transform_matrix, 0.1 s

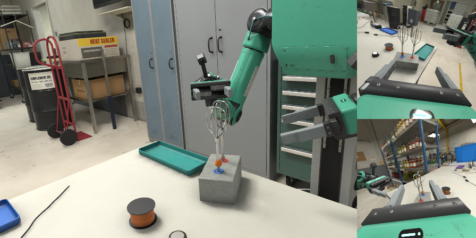R 620 22 186, 59 80 8, 81 -59 0, 68. L 595 214 134, 52 -79 -32, -83 -55 0, 108. Camera 1069 521 329, -53 -79 -29, -81 58 -9
right matrix: -0.045 0.807 0.589 0.620 -0.062 -0.591 0.804 0.022 0.997 -0.001 0.077 0.186; gripper: 0.068
left matrix: 0.172 -0.834 0.525 0.595 -0.264 -0.552 -0.791 0.214 0.949 -0.002 -0.315 0.134; gripper: 0.108

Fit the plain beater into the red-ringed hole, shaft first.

right matrix: -0.045 0.808 0.588 0.605 -0.064 -0.589 0.805 0.003 0.997 -0.001 0.079 0.194
left matrix: 0.173 -0.833 0.525 0.595 -0.265 -0.553 -0.790 0.215 0.949 -0.002 -0.316 0.134
